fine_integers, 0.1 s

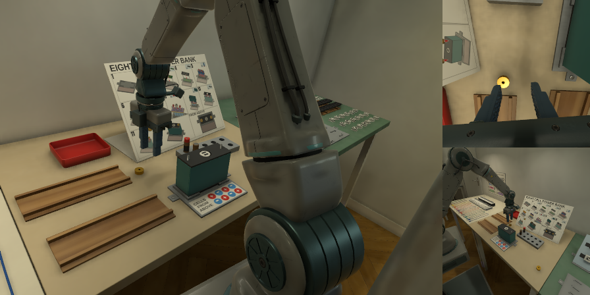R 563 -18 893, 0 0 -100, -96 -27 0, 42. Camera -66 250 1282, 68 -56 -48, -58 -81 12
56261,-1770,89308,25025,-18987,-33,4188

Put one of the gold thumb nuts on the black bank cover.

58123,202,86296,25346,-18542,103,4188
